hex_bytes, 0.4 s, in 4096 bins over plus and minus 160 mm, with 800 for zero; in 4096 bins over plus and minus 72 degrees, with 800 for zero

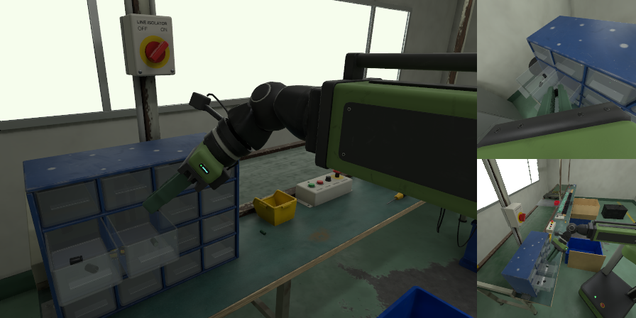R -144 238 462, -76 64 4, 7 2 100, 10. Camera 493, 0 33 94, 100 0 0

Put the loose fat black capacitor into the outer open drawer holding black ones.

9ED59FACB6DA7C78DFFFF
